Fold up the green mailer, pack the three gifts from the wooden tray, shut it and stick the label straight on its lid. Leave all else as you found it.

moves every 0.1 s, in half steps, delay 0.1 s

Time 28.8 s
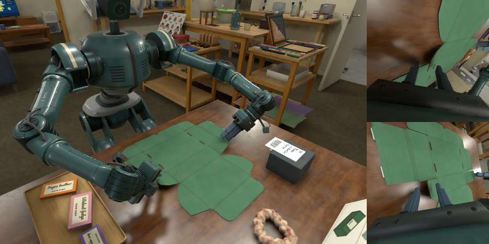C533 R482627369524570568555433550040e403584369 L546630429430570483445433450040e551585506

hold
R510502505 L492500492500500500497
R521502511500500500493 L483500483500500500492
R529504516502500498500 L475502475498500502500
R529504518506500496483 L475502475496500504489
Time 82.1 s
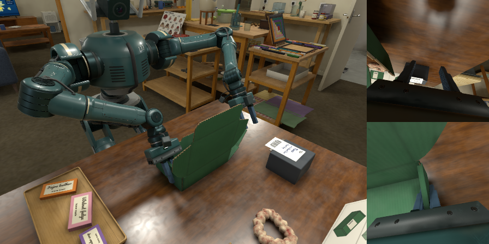C533 R499631372537582456424500436010e415556369 L574620438537581455577500564060e553551532

hold
hold
hold
hold
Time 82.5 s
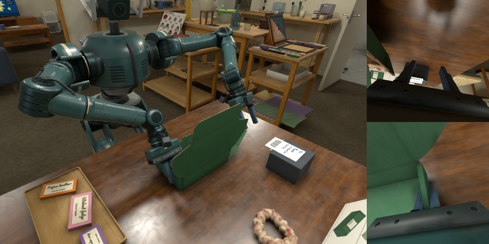C533 R499631372537582456423500436009e415556369 L574620438537581455577500564060e553551532

hold
hold
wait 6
R498530498500500500490
R498516498
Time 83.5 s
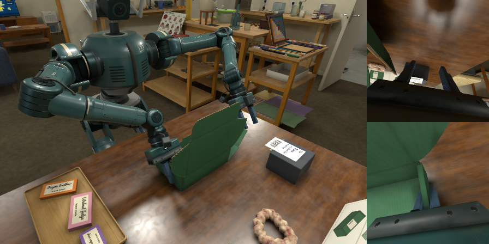C533 R499631372537582456423500436009e415556369 L574620438537581455577500564060e553551532

R498504498
R498494498
R498490498
R502492500
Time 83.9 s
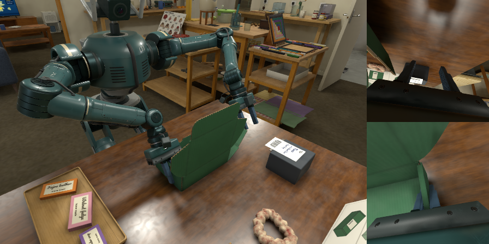C533 R498631372537582456423500436009e414556369 L574621437537582456577500564060e553551533

hold
hold
L489504489
L479504477
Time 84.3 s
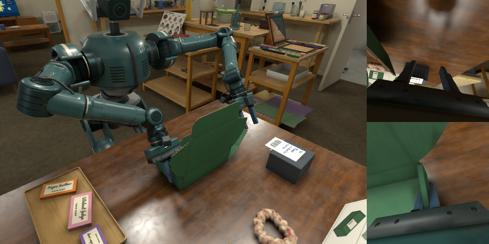C533 R498630372537582456423500436009e414555369 L574620437537582456577500564060e553551533

L468496468500502500500
L462486464498502504500
L456476462491500513500
L452472461481500523506
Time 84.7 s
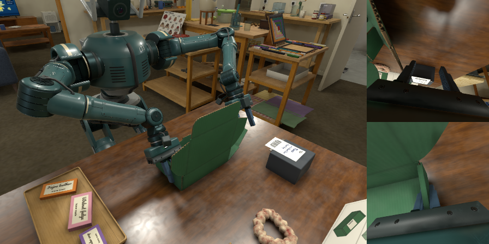C533 R498630372537582456423500436009e414555369 L568619431536582455577501564060e554550527

L454478462472502534500
L456490464466502542517
L458502466466500542500e503526518
L458510466470500538513e502522508
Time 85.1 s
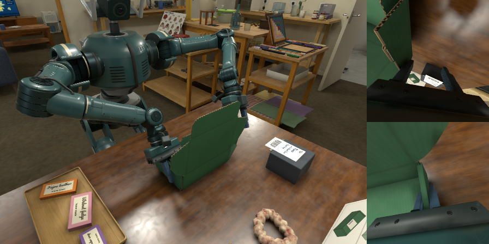C533 R498630372537582456423501436009e414555369 L558615423518578440574530561075e554552528

Re502492502 L460514468474502532500
L462516470477502525500
L462516472483502519500
L462516472489502515487
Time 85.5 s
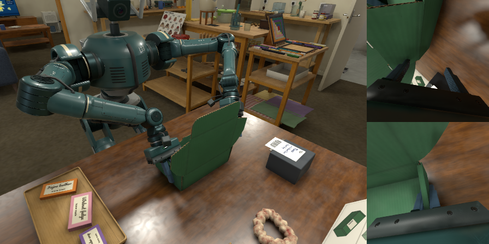C533 R498630372537582456423500436009e415554369 L550617416501567425563558552088e555558528

L466510474
L471506478500500502476
L473502479504500496500
L475502481509500487487
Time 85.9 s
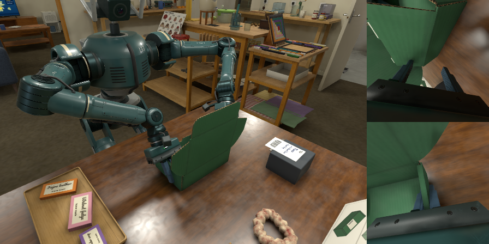C533 R498630372537582456424499436009e415554369 L543619410496562422559564549067e555561523

L473508481519502477500
L473514481526500468500
L479520485534500460500e487468417
L485524489539500454500e479460403
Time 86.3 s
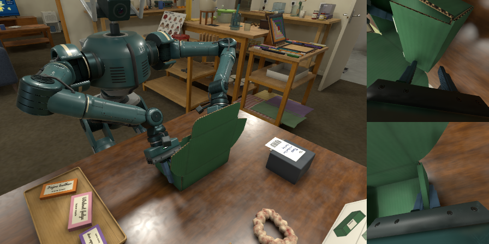C533 R498630372536582456423500436009e415554369 L539620407506571430567549556054e555560514

L490530493539500452500e470466399
L492536494534498456495e467480406
L498540498524498471500
R500498500500500498500 L502544500513500485484
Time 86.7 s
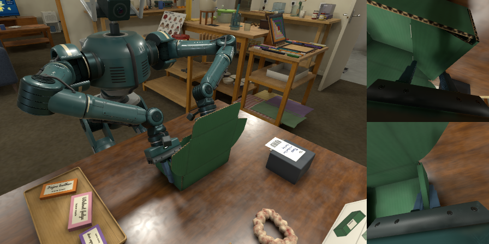C533 R498630372536582456423500436009e415554369 L537625405528581448577514563055e550553494

L504536504
L502524506502502502490
R504498502 L504510506502500502492
L502504504502500502490
